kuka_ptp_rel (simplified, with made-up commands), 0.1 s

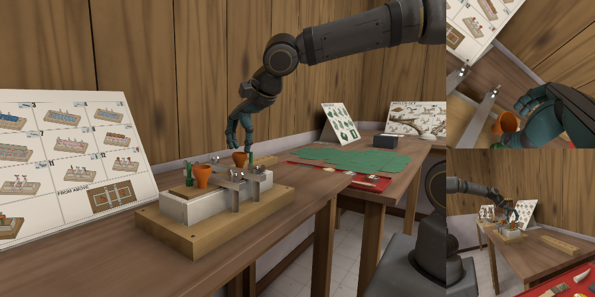R joints 35 -8 59 106 -21 50 49, 457 139 136, 2 -1 -100, 97 -25 2, 37, tips 13 14 105, 20 64 106, 5 64 105. Torso joints 416. Base. Camera 90 598 238, 66 -72 -18, -74 -67 -1

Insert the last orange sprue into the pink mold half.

PTP_REL {A1 -1.64, A2 -1.86, A3 -4.39, A4 -1.84, A5 4.60, A6 2.03, A7 -6.77}
GRIP(60.7)
SET_thumb({thumb_x 0.0, thumb_y -4.0, thumb_z 0.0})
SET_index({index_x 0.0, index_y 4.4, index_z 0.0})
SET_middle({middle_x 0.0, middle_y 4.5, middle_z 0.1})
